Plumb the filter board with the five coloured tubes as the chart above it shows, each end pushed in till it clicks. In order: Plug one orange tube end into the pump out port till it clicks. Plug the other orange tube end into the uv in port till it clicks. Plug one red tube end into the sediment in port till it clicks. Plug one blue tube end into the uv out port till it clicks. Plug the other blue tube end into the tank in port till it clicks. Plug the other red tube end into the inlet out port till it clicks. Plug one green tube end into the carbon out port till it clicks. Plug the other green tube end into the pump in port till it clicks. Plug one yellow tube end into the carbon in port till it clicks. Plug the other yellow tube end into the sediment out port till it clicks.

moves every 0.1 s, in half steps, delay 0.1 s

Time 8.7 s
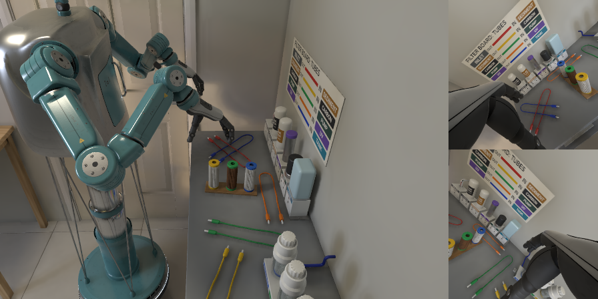C535 R493630452500600500600500510096t515488623i521606624m504606625e432618398 L465645559500600500401500490096t515512623i521394624m504394625e407636608

hold
B503496505
B511487517
B522476531
B531466543
B535462549
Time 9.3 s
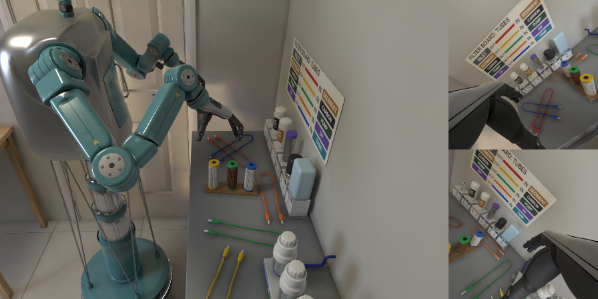C535 R506630454500600500598500518096t515488623i521606624m504606625e450618394 L469645558501600500402500482096t515512623i521394624m504394625e407636601

B534463548
B528469540
B519478528
B508490513
hold
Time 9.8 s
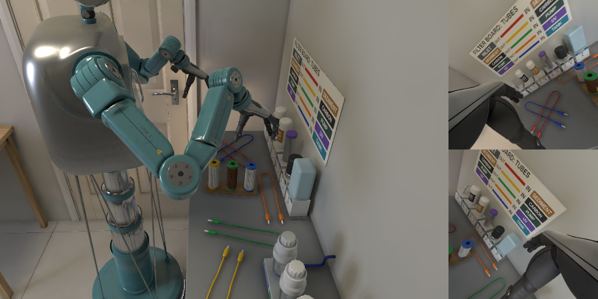C535 R528631458500600500595500530096t515488623i521606624m504606625e477618392 L478645557500600500405500469096t515512623i521394624m504394625e409636592

hold
hold
hold
hold
hold
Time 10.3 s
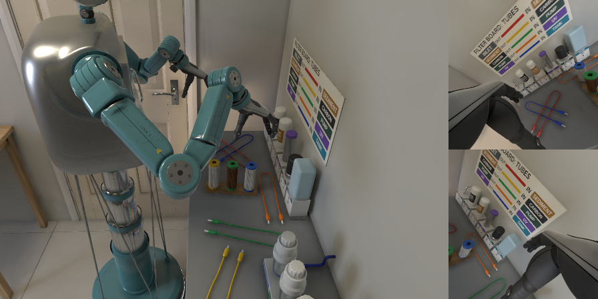C535 R526630458500600500595500530096t515488623i521606624m504606625e478618392 L477645557500600500405500469096t515512623i521394624m504394625e409636592

hold
hold
hold
hold
R500502500 L500502500
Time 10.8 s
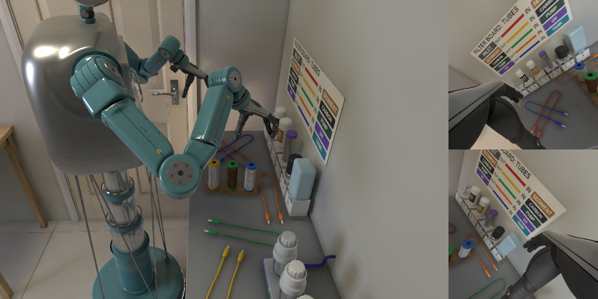C535 R527630458500600500595500530096t515488623i521606624m504606625e478618392 L477645557500600500405500469096t515512623i521394624m504394625e409636592

R498508501e500510500 L500508500e499512496
R500518500e501522502 L500518500e500526493
R500528500e502532503 L500528500e501538492
R502538499e501540502 L500538500e501546492
R500546500e501548502 L500546500e498550494
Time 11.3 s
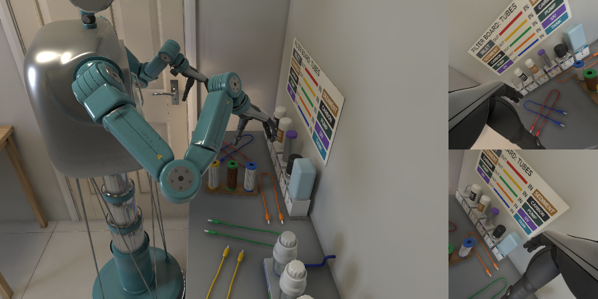C535 R526636458500600500595500530096t515488623i521606624m504606625e478624392 L477650557500600500405500469096t515512623i521394624m504394625e409643590

R500554500e497550500 L500554500e494552495
R500552500e497548500 L500552500e494552495
R500548500e500546500 L500546500e498550494
R500542500e504544502 L500542500e502548496
R501542502e504546502 L500544500e502548496
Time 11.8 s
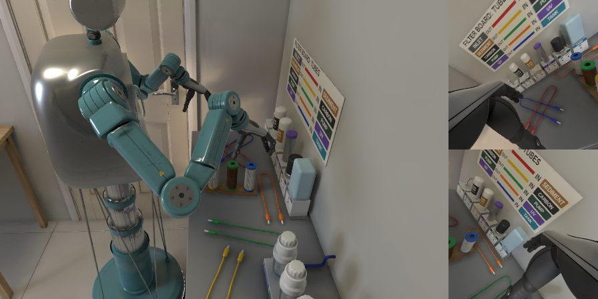C535 R526648458500600500595500530096t515488623i521606624m504606625e477634392 L477662557500600500405500469096t515512623i521394624m504394625e408654589

R501544502e503546500 L500546500e502548496
R500546500e503546500 L500546500e502548496
R499544498e504546499 L500542500e505548497
R500544500e506546501 L500542500e505550497
R500544500e506546501 L501544502e505550497
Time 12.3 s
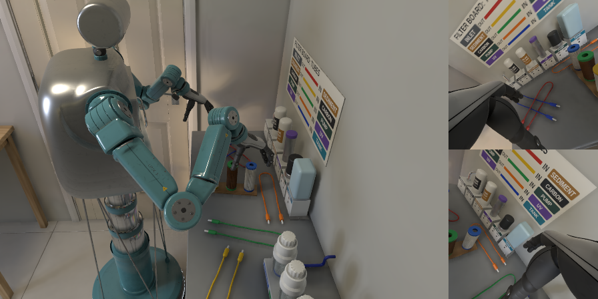C535 R526660458500600500595500530096t515488623i521606624m504606625e478646392 L477674557500600500405500469096t515512623i521394624m504394625e409667588

R500546500e506548501 L500548500e502550496
R500546500e506548501 L500546500e504550495
R500548500e503548500 L500548500e502550496
R500546500e504546499 L503550500500500503500e503548498
R500544500e506544501 L503550500e504546499
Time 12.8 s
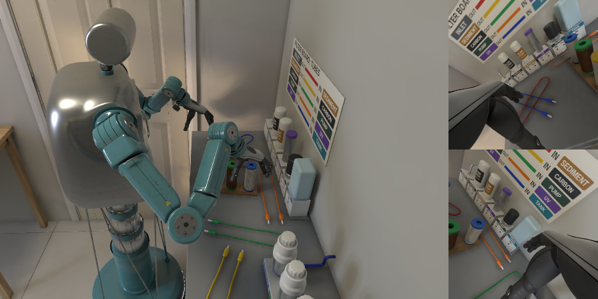C535 R527672458500600500595500530096t515488623i521606624m504606625e479659392 L477686557500600500405500469096t515512623i521394624m504394625e409680587

R500542500e506544501 L503550500500500503500e504546499
R500542500e506544501 L503552500500500503500e503546500
R500542500e506544501 L503552500498500504500e503546500
R500540500e507544500 L503550500e504546502
R500538500e508544501 L503548500500500503500e507546503
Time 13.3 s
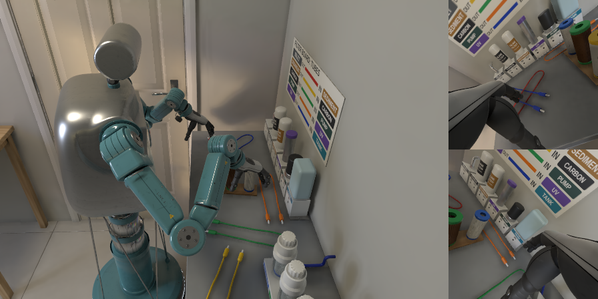C535 R527684458500600500595500530096t515488623i521606624m504606625e481673392 L478701557497600499405497469096t515512623i521394624m504394625e410695587

R500534500e511542502 L501542502500500503500e511544502
R500524500e511534502 L501532502e513538501
R500514500e508520501 L501520502e507524500
Re503508500
hold
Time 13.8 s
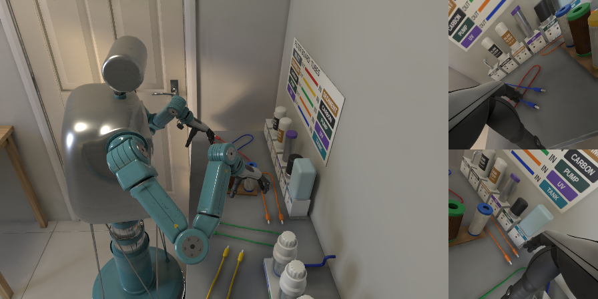C535 R527689458500600500595500530096t515488623i521606624m504606625e483680392 L478708557496600498405495469096t515512623i521394624m504394625e412703588

L499502498
R500502500
hold
Rt500501500i500499500m500499500
R513512501500506500500t500506501i500494501m500493500
R528530502499512498500t500511501i500489501m500488500
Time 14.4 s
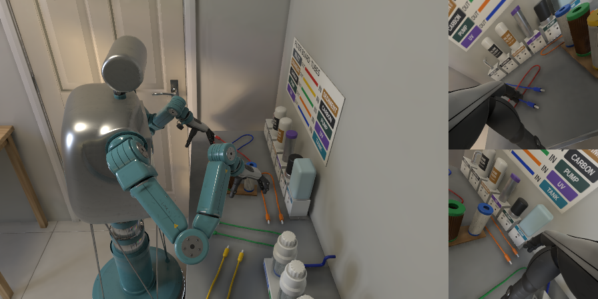C535 R526689458500600500595500530096t515488623i521605624m504606625e483680392 L478708557496600498405495469096t515512623i521394624m504394625e412703587

R551550506497522500500t500515501i500486501m500488500
R568564506497530500500t500513500i500488500m500488500
R573566507497532500500t500512500i500489500m500488500
R568564506497530500500t500513500i500489500m500488500
R555550505497524500500t500513500i500489500m500488500
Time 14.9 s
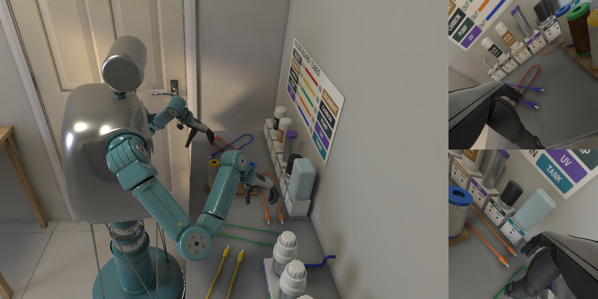C535 R541703459499600498600501508061t515509624i521585626m504586625e485686401 L478708557496600498405495469096t515512623i521394624m504394625e412703587

R541536503499518498500t500511500i500488500m500488500
R526522502499512498500t500509500i500489500m500488500
R511510502t500507500i500494500m500495500
Rt500503500i500496500m500496500
R500500500t500499500m500499500
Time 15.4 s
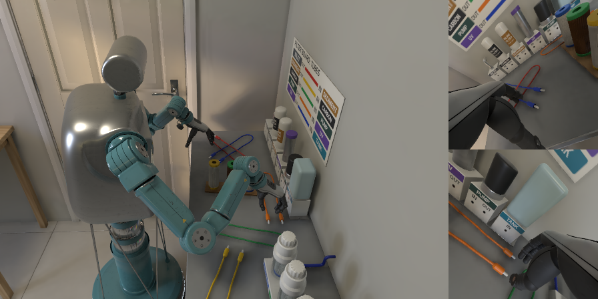C535 R549710460499600497600501496032t515523625i521570626m504570625e486687405 L478708557496600498405495469096t515512623i521394624m504394625e412703587

Rt501510498i500491498m500495499
Rt500501500i500499500m500499500
Rt500501500i500502500
R500508503t499497501
R501526512500494500500
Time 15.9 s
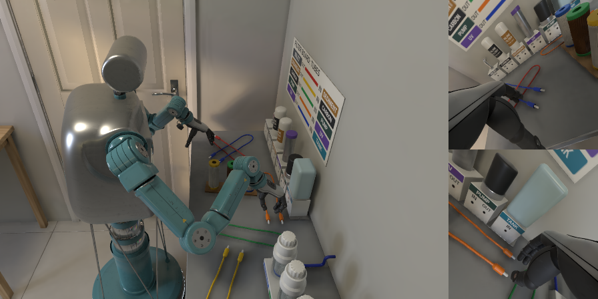C535 R549710460499600497600500496025t515527624i521566625m504568625e486687405 L478708557496600498405495469096t515512623i521394624m504394625e412703587

R499546520500490500500t500499500
R499556520500490500500
R500554517
R500544510500496500500
R500530503
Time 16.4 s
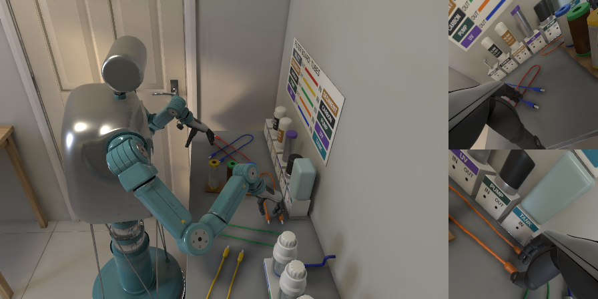C535 R549722464499600497600501502027t515526624i521568625m504568625e483691407 L478708557496600498405495469096t515512623i521394624m504394625e412703587

R500514500
hold
R500502500
hold
hold
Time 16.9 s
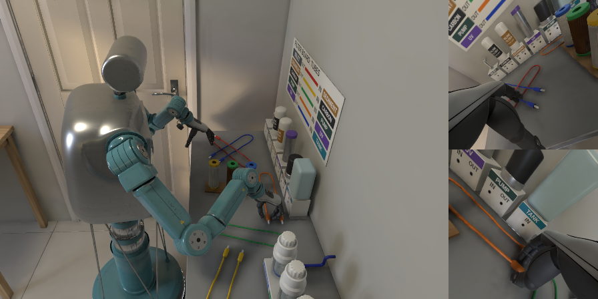C535 R549725464500600497600501503027t515526624i521568625m504568625e482692407 L478708557496600498405495469096t515512623i521394624m504394625e412703587

hold
R500502500
R500506500
R500508500
R500506500
R500504500
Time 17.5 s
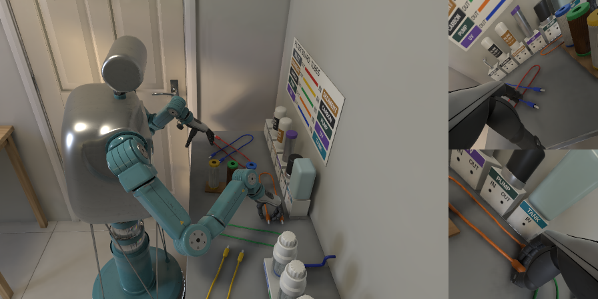C535 R549726464500600497600501503027t515526624i521568625m504568625e482692407 L478708557496600498405495469096t515512623i521394624m504394625e412703587

R500506500
R500508500
R500500500
hold
hold
hold
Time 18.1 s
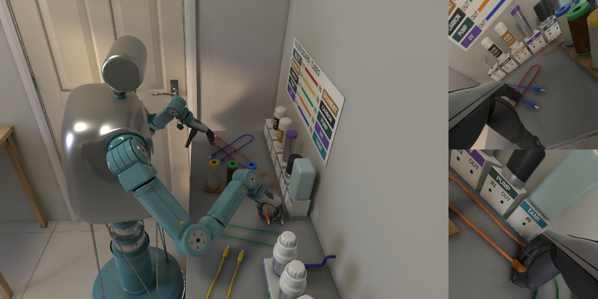C535 R549726464500600497600501503027t515525624i521568625m504568625e482692407 L478708557496600498405495469096t515512623i521394624m504394625e412703587

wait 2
R500502500502500499500
Rt500503500i500498500m500497500
Rt500505500i500496500m500495500
Rm500495500
Rt500505500i500496500m500495500
Rt500505500i500496500m500495500
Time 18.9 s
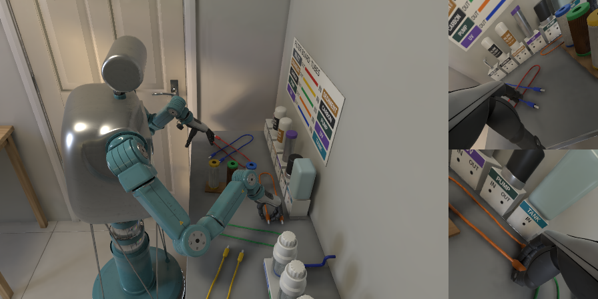C535 R549726464500600498600500503020t515529624i521564625m504563625e481692407 L478708557496600498405495469096t515512623i521394624m504394625e412703587

Ri500496500m500495500
Rt500505500i500495500m500494500
Rt500501500i500495500m500499500
Ri500497500
Rt501517495i499492497m500494497
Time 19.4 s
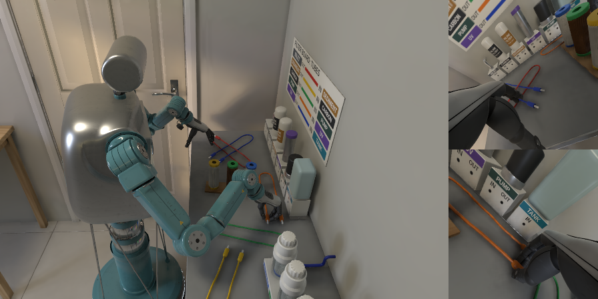C535 R549726464500600498600500503012t515531625i521559626m504558626e481692407 L478708557496600498405495469096t515512623i521394624m504394625e412703587

Rt503531487i499483492m500488495
Rt505541478i499476487m501485492
Rt505539479
Rt505539479i499475487m501485492
Rt505538480
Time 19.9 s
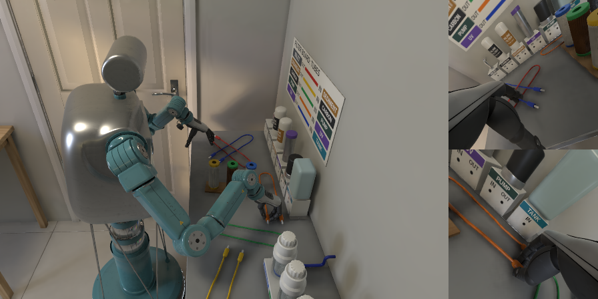C535 R549726464500600497600500503008t515535624i520558625m505557625e481692407 L478708557496600498405495469096t515512623i521394624m504394625e412703587

hold
hold
R500482500
R500460497499498498500
R500432490499490498500
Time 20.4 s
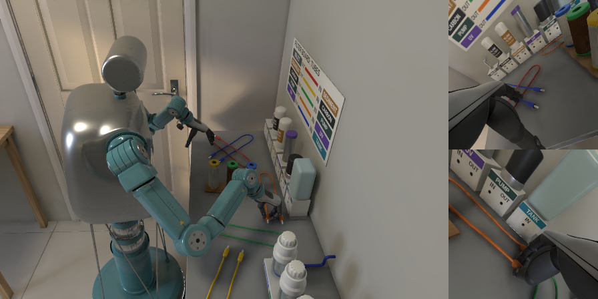C535 R549722464501600497600500504008t515535624i520558625m503557625e482691407 L478708557496600498405495469096t515512623i521394624m504394625e412703587

R495418479498482501500
R491422448498470501500
R483442417497460500500
R478476391497458500500
R477496387497460500500
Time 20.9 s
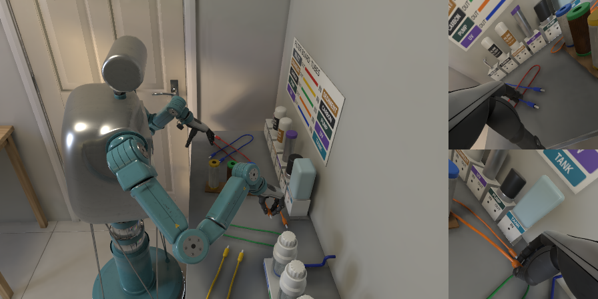C535 R547707451502600496596499527008t515535624i520558625m503557625e482683394 L478708557496600498405495469096t515512623i521394624m504394625e412703588

R486474407496456501500
R499436440494450499500
R512404479496450498500
R519392513499454498500
R523396543499454498500
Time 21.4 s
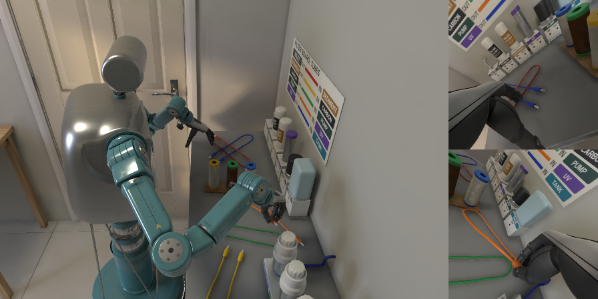C535 R546692435506600494577499564008t515535624i520558625m503557625e473665374 L478708557496600498405495469096t515512623i521394624m504394625e412703588

R520420564497450500500
R514474586496452498500
R506526603498456497500
R502558608499460496500
R502564608499462496500
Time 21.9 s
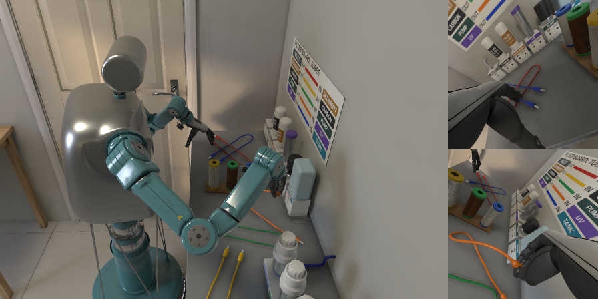C535 R550686458511599495542500591008t515535624i520558625m503557625e491669393 L478708557496600498405495469096t515512623i521394624m504394625e412703587

R501566607500462497500
R501566607500462497500
R501566607500462497500t504538480
R502564604499464496500
R503568595499466496500
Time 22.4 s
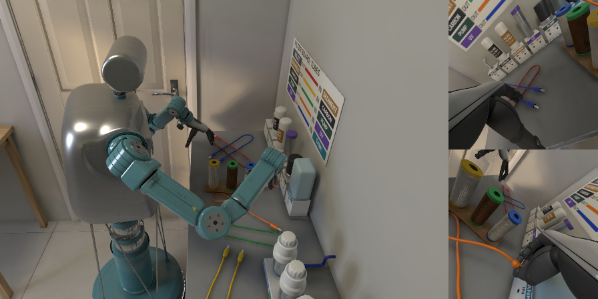C535 R551703486514599499509500600008t515535624i520558625m503557625e498676414 L478708557496600499405495469096t515512623i521394624m504394625e412703587

R507570583500472497500
R517568552502482499500
R526560523502492499500
R531540505
R529516504
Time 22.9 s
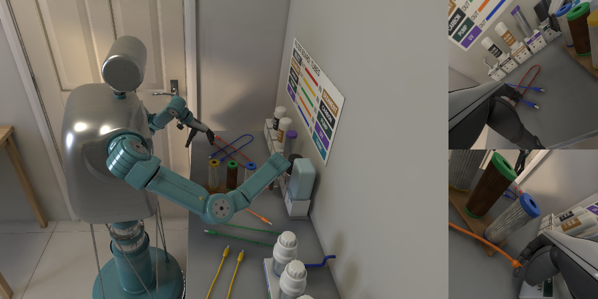C535 R555718498515599502494499600008t515535624i520558625m503557625e499679426 L478708557496600498405495469096t515512623i521394624m504394625e412703587

R520502501
R510500500
hold
hold
hold
R506498501
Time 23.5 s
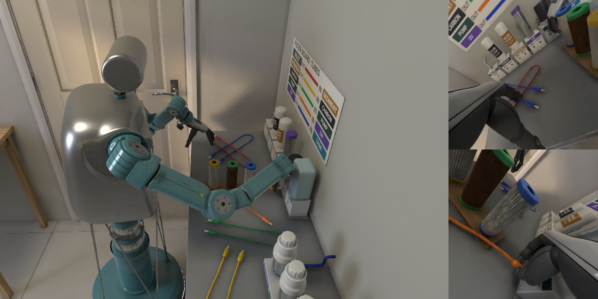C535 R558719498516599502494499600008t515535624i520558625m503557625e500678430 L478708557496600498405495469096t515512623i521394624m504394625e412703587

R511498502
R514498502
R514498502
R512496499499500498500
R510496498499500496500
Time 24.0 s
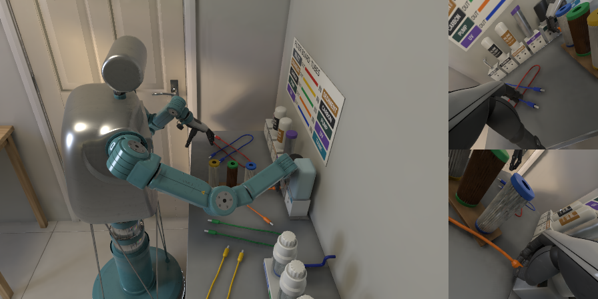C535 R561719499516599502494499600008t515535624i520558625m503557625e501676432 L478708557496600498405495469096t515512623i521394624m504394625e412703588

hold
R508496497
Rt503538480
hold
hold
R509496499
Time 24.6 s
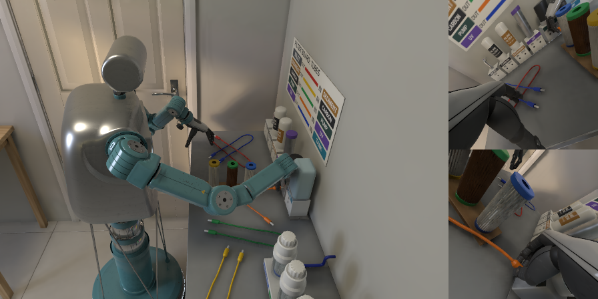C535 R562718499517599501494500600008t515535624i520558625m503557625e501676432 L478708557496600498405495469096t515512623i521394624m504394625e412703588

R510496498499502496500
hold
hold
R510496498502500496500
R512494496501500494500
R517492496
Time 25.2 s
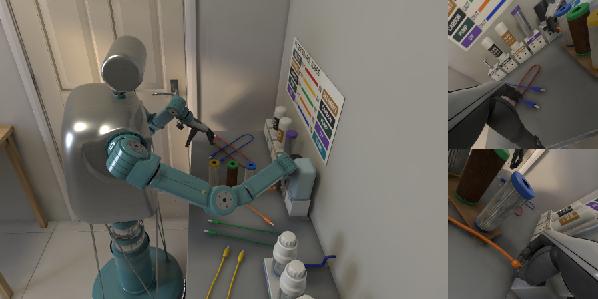C535 R562718499518598501494500600008t515535624i520558625m503557625e501676432 L478708557496600498405495469096t515512623i521394624m504394625e412703587

R519494496500502493500
hold
R512494496
hold
hold
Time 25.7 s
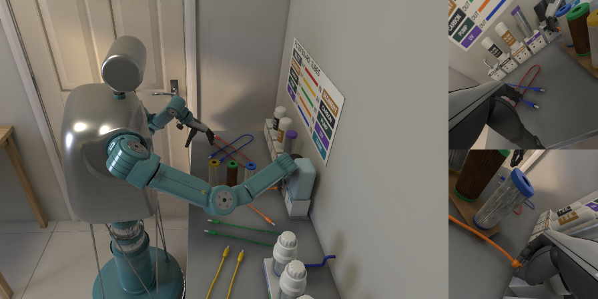C535 R563718499520598501494500600008t515535624i521558625m503557626e501676432 L478708557496600498405495469096t515512623i521394624m504394625e412703587

R506496498t500520492i500487495m501492496
R502498499502500499500t499500500i500499500m500499500
R499500498500500500500t500499500i500501500m500501500
Rt500499500i499502500m500502500
R489502498500500503500t500499499i499502499m500502499
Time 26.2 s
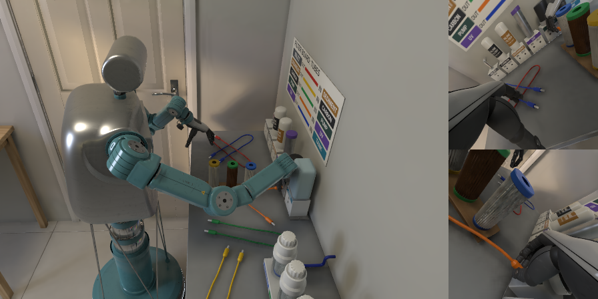C535 R563718499520598502494500600013t515532625i521560625m504559626e501676432 L478708557496600498405495469096t515512623i521394624m504394625e412703587

R479504498499500508500t500498500i500502500m500502500
R473504497498500511500t500495500i500506500m500506500
R474504498500500510500t500497500i500505500m500505500
R483502500500500507500i500502500
hold
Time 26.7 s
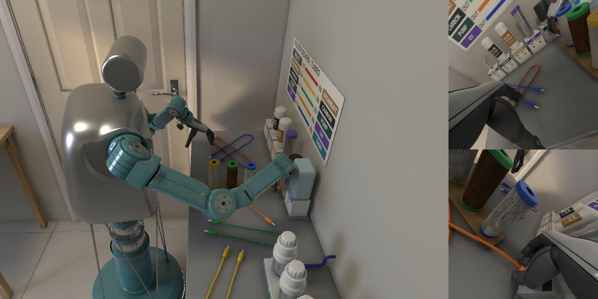C535 R557719498513599501494500600022t515528624i521565625m504565626e500677430 L478708557496600498405495469096t515512623i521394624m504394625e412703587

R500500500
Rt500503500i500499500m501496499
Rt500505500i500496500m501494499
Rm500495500
Rt500504500i500496500m500496500
Rt500504500i500496500m500496500
